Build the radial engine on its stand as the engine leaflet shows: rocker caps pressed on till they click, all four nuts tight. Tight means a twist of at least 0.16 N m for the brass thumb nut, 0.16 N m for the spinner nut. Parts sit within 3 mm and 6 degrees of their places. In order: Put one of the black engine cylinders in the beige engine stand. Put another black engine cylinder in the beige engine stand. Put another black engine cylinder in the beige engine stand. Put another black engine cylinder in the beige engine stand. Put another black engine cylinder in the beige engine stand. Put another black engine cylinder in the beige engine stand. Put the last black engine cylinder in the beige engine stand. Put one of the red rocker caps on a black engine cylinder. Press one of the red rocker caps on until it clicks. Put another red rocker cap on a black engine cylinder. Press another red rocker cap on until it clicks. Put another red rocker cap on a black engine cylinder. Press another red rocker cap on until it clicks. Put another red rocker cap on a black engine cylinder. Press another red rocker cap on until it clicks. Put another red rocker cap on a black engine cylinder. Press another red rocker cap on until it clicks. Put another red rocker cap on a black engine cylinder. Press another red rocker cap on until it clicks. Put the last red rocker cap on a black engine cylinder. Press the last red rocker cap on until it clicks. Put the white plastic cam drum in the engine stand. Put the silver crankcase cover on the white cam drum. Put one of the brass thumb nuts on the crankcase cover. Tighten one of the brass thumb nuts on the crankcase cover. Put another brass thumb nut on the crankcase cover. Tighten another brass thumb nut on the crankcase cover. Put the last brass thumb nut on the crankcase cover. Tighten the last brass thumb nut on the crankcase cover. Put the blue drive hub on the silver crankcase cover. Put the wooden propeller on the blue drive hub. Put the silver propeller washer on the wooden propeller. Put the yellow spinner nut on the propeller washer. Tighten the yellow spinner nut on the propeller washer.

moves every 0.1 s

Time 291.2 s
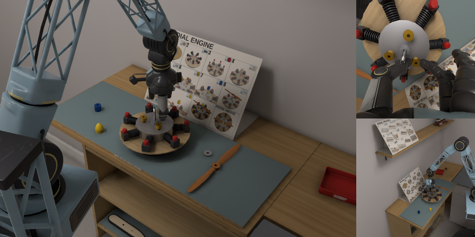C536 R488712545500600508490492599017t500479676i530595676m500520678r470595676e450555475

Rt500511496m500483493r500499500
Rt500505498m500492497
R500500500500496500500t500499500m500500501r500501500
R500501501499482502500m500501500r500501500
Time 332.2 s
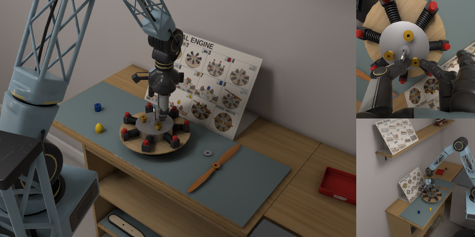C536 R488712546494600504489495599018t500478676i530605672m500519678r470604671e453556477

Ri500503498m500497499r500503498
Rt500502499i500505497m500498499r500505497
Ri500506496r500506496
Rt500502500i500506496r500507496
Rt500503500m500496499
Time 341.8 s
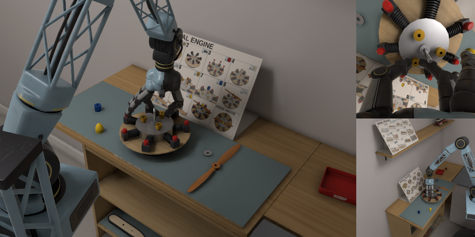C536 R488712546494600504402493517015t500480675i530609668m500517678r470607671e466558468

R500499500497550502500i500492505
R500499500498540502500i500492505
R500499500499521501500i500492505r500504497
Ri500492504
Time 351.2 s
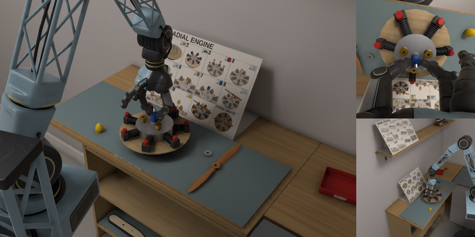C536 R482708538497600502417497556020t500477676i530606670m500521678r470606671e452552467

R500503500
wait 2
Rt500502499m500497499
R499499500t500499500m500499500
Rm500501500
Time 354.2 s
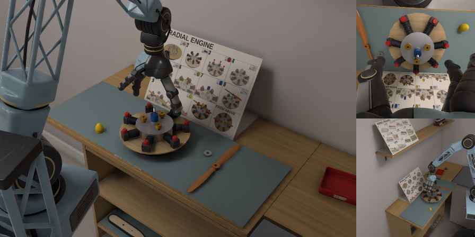C536 R484694537500600501424500565149t500413676i530625657m500585679r470620661e443548460

R520500486499536500500t500510499m500490499
R522504484499541500500t500509499m500490499
R523507484500542500500t500507500m500490500
R523508484500542500500t500506500m500490500
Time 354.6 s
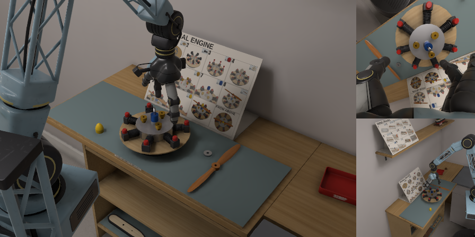C536 R493695531500600500472500596124t500424676i530625657m500572678r470619662e444548461

R524509484500542500500t500506500m500489500
R524509484500542500500t500507500m500489500
R523509483500542499500t500508500m500489500
R522509483500543499500t500508500m500489500
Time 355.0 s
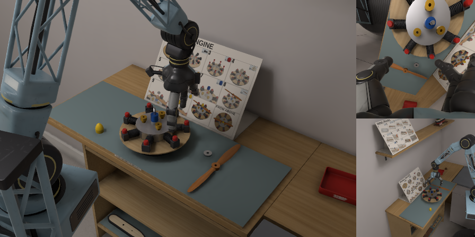C536 R503699524500600500534500594104t500431676i530625657m500558678r470619662e446549463

R523509484500543500500t500509500m500488500
R524509484500542500500t500509499m500488495
R524509484500542499500t500509500m500488490
R523509484500542499500t500509500m500489486
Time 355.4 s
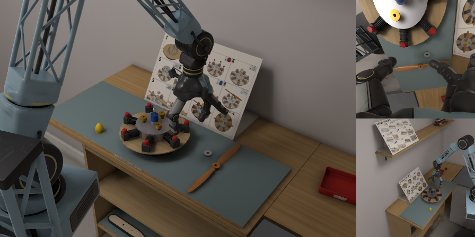C536 R512703518499600500578500562082t500440676i530625657m500545675r470619662e450551467

R522509484500542500500t500509500m500490487
R523510484499542500500t500509499m500492492
R523512484499542499500t500510493m500497496
R523516484500542499500t500511488m500498499
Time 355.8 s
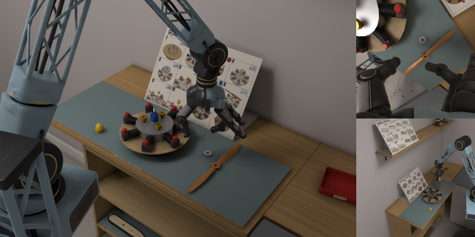C536 R523707510499600500600501496057t500452674i530625657m500532660r470619662e453554472

R523520485500542499500t500511485m500498500
R522530486500538499500t500510488
R518538488500532500500t500507496i500499501m500498499
R511537491500520500500t500498504i500495505m500496498r500502498
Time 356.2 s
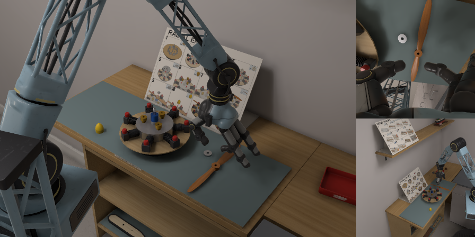C536 R532720505499600500582501443041t500465659i530625657m500530660r470619662e462562481

R504528496500508499500t500497501i500500501m500500499r500505495
R499514500t500500498i500501499m500501501
R499504500500500499500t500504496m500502501
hold
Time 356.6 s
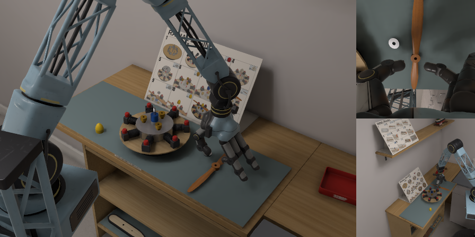C536 R533727504500600500578500437042t500465659i530622659m500530660r470618662e466566484

Rt500499500m500499500
R499502500t500502499i500504496m500501500r500505496
R499511500
R499521500t500503499i500503497m500498500r500506495
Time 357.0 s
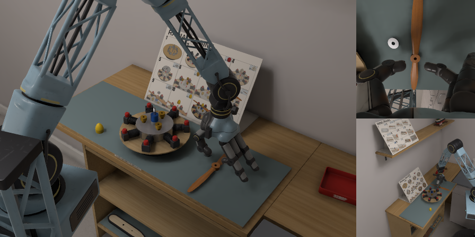C536 R533729503500600500578500437040t500467658i530622659m500530660r470621660e467566485

R500525500t500506500m500495500
R500522500r500502498
R500512500i500503497m500495500
Rt500503500m500495500
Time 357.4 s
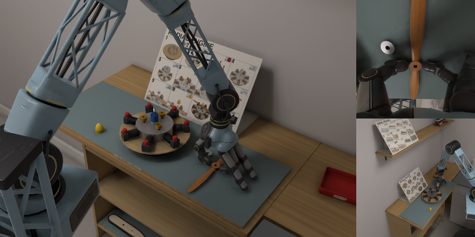C536 R533738504500600500578500437030t500472658i530621660m500525660r470624657e473571488

Rt500503500m500495500
Rt500503500m500495500
Rt500499500m500499500
Rt500500499i500503497m500497499r500498502
Rt500502498i500499500m500494497r500493505
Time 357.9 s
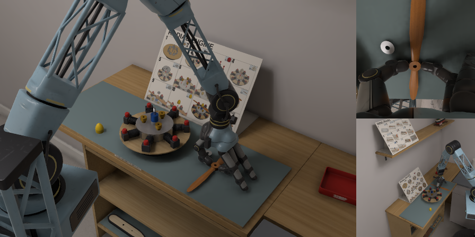C536 R533737503500600500578500437026t500473658i530620661m500522660r470625657e472571487

Rt500504497i500495504m500493496r500493506
Rt500504498i500493505m500494497r500492506
Rt500506498i500493506m500493497r500492506
R499499500t500505499i500493505r500492506
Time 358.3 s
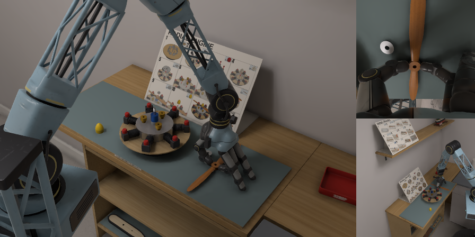C536 R533737503501600500578499437023t500473657i530615665m500520659r470616664e472571488

R499497501r500492505
R499494501i500494504r500492505
R500488500i500493504r500492505
R500481500i500494504r500492505
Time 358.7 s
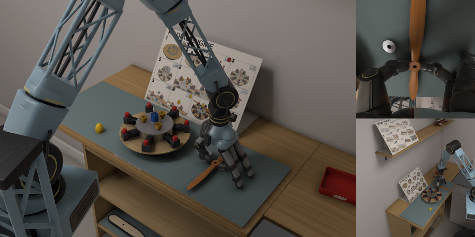C536 R533734503500600500578500437023t500474658i530608670m500520659r470607670e470569487

R500479500i500494503r500492505
R500482500i500494503r500492504
R500490500
R500496500i500495502
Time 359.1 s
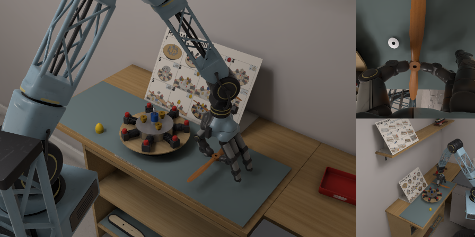C536 R533727503500600500578500437023t500474658i530601674m500520659r470597675e466566484

Ri500495502r500497501
hold
R499498501500499500500i500497501
R493488505500494500500
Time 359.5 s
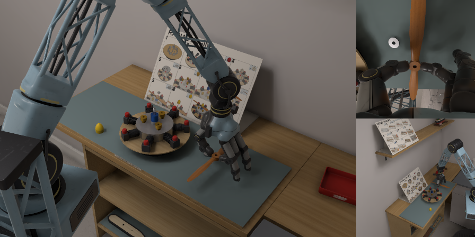C536 R533727504500600500578500438023t500474658i530596675m500520659r470594676e466565484

R485477510500486500500
R473470518500476500500
R464468526500467500500
R458470530500462500500
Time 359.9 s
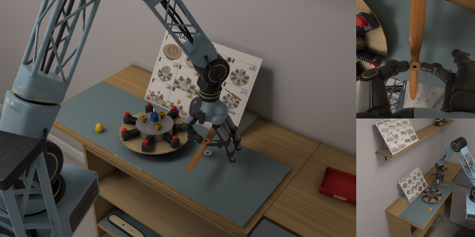C536 R522715511500600500594500466023t500474658i530595676m500520659r470594676e455558478

R455471531500460501500
R455471532499459501500
R455472532499459501500
R455472532500460501500
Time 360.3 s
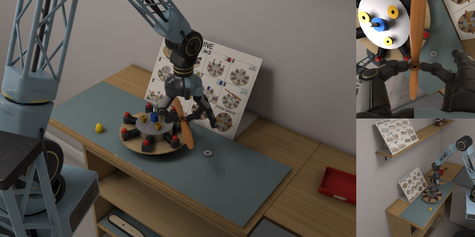C536 R503703524501600500597499525023t500474658i530595676m500520659r470594676e443551471

R455474531500460501500
R457482530500462501500
R462493528500465501500
R475507519500477501500
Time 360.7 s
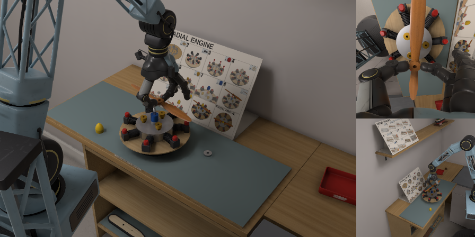C536 R485696536501600500568500573023t500474658i530595676m500520659r470594676e436548467

R489515508500490501500
R497513502
hold
hold
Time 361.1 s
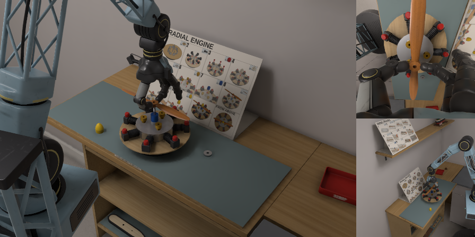C536 R482700539500600500561500579023t500474658i530595676m500520659r470594676e437549470

hold
R500500500500500500500
R500500500
R500501500
R501504500499500501500
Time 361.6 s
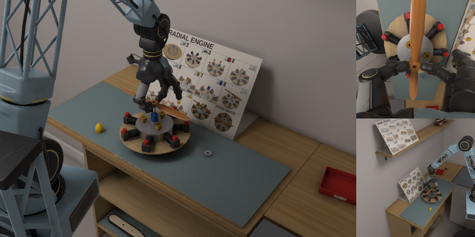C536 R482700539500600500561500579023t500474658i530595676m500520659r470594676e437549470

R501505500
R501505500499500501500
R500504500
R500506500
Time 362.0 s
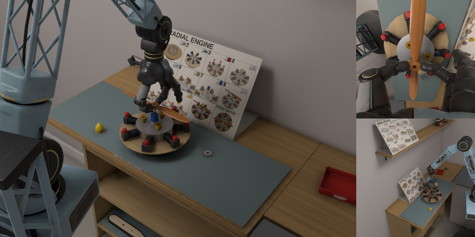C536 R482702539498600499561502579023t500474658i530595676m500520659r470594676e439550472

R500511500
R500517500
R500517500
R500512500
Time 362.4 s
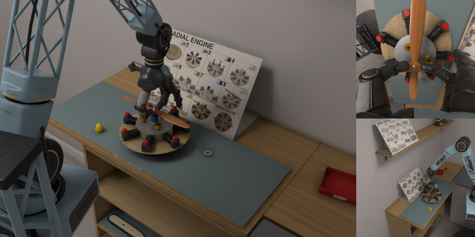C536 R482708539498600498561502579023t500474658i530595676m500520659r470594676e441552476

R500505499
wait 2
Rt500504498m500495498
Rt500501500m500498500
R500499500t500499500m500501500
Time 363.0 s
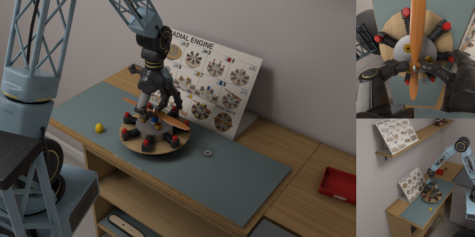C536 R482709538498600499561502579024t500473658i530595676m500521660r470594676e442553477

hold
Rt500499500
Rt500499500m500501500
R500499500t500497500m500503500
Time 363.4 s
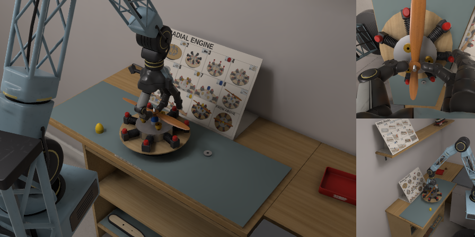C536 R482709538498600499561502579027t500472658i530595676m500522660r470594676e442553476

R500496500t500498500i500502499m500502500r500502499
R501487500500501500500t500496500i500505498m500505500r500506497
R504478498500505500500i500517491m500505500r500516491
R514474494500518500500t500498500i500520488r500517491
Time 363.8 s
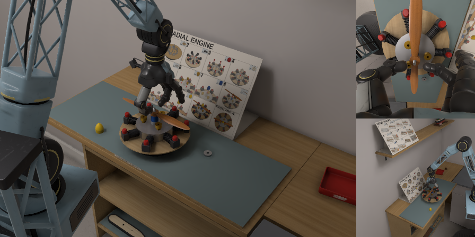C536 R483703538499600499566502575036t500469658i530605671m500528660r470605671e440551473

R524477490500531500500i500519488r500516490
R531486488500539500500i500513490m500501500r500514490
R533496486500542499500i500508493m500501500r500511491
R534503486500543499500i500504496r500508494
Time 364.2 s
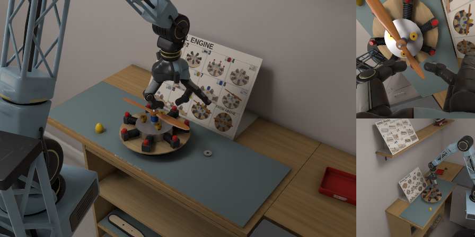C536 R497698533499600500596501527038t500468658i530619662m500529660r470621660e439550471

R534507486500543499500i500503497
R535508485500544499500i500506495r500502498
R534508486500544499500i500503497
R534509486499543499500i500505496e512508513
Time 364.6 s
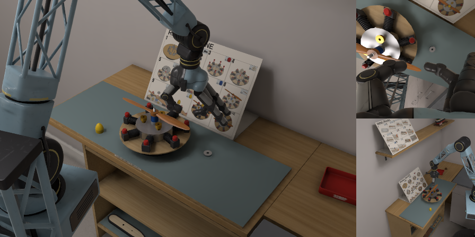C536 R511701527499600501593501463038t500468658i530621660m500529660r470624657e443553476

R534513486499543499500i500503497
R534522486500543499500
R531533487500540499500
R523542491500529499500
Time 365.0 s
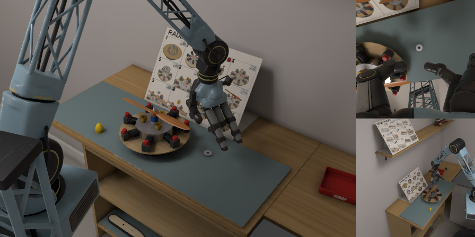C536 R525712521499600500555501417038t500468658i530624657m500529660r470625657e451559485

R514546494500516499500
R505539497500507499500
R500527499
R499513500
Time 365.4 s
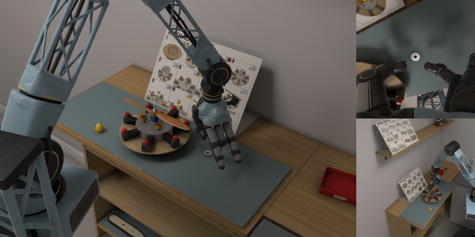C536 R527727520499600500546500411038t500468658i530624657m500529660r470625657e459568494

hold
hold
hold
R499511501
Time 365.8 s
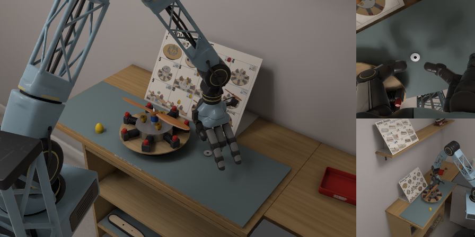C536 R527727520500600500547500412038t500468658i530624657m500529660r470625657e460568494

R500521500t500502500m500498500
R500525500t500505500m500495500
R500521500t500505500
R499512500t500504500m500495500
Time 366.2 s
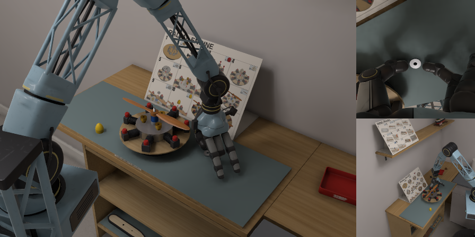C536 R527737520500600500547500412030t500472658i530624657m500525660r470625657e465573497

Rt500503500m500495500
Rm500495500
Rt500503500m500495500
R500500500t500504500m500495500
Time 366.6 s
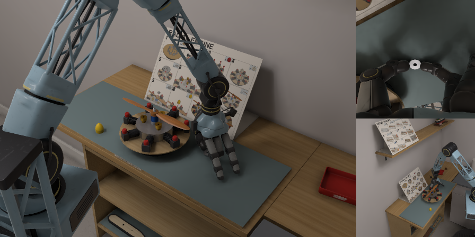C536 R527737520500600500547500412021t500475658i530624657m500519660r470625657e465573498

Rt500504500m500495500
Rt500499500m500499500
Rt500501498i500498502m500497498r500498502
R500500500t500502498i500493506m500495497r500494505
R500497500i500493506m500496498r500493506
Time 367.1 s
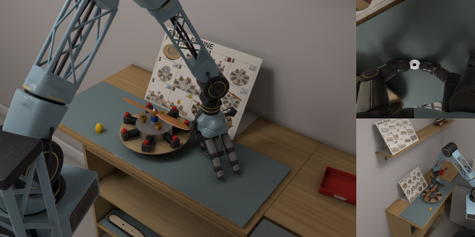C536 R527737520500600500547500412019t500475658i530624658m500518660r470624658e465573498

R500493500t500504499i500492506m500495499r500492506
R500485500i500492506m500496499r500492506
R500480500i500492506r500492506
R500479500i500492505m500495498r500492505
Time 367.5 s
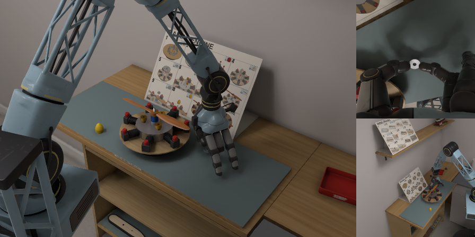C536 R527732520500600500547500412018t500476658i530612667m500517660r470613666e462570496

R500482500i500492505r500492505
R500489500r500492505
Ri500494503r500493504
hold
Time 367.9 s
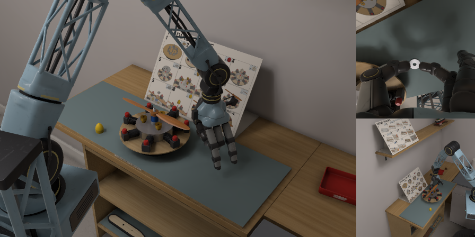C536 R527727520500600500547500412018t500476658i530604672m500517660r470603672e459568494

Ri500496502r500496502
R500497500
R500484500
R498467501500499500500
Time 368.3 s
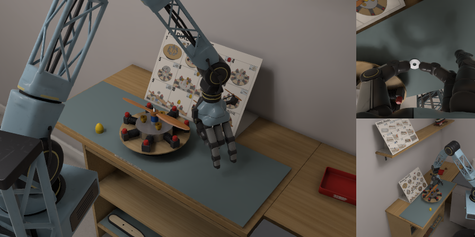C536 R527724520500600500547500412018t500476658i530600674m500517660r470600674e458567493

R489453504500493500500
R478448509500485500500
R464456515499475500500
R451468519499467501500
